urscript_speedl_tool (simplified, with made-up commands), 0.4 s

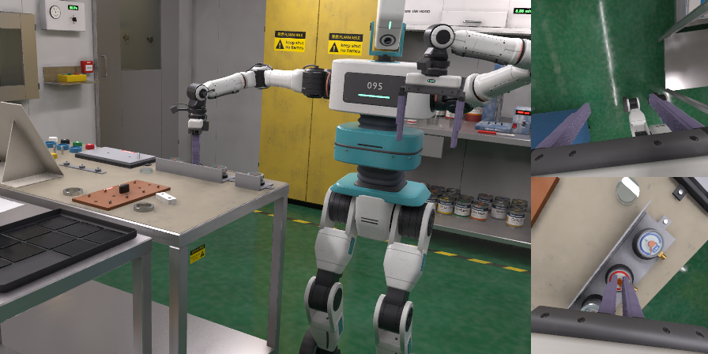R -238 467 1946, -1 100 0, -1 0 100, 11. L 429 241 1375, 0 100 0, -88 0 47, 128. Base. Camera 512, 1 25 97, 100 -5 0

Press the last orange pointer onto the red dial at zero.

right: speedl(in_tool([0.001, 0.000, -0.014, 0.00, 0.00, 0.00]), a=5)
right: rq_move(255)
left: speedl(in_tool([0.000, 0.000, 0.000, 0.00, 0.00, 0.00]), a=5)
left: rq_move(0)
set_base([0.000, 0.000, 0.000])
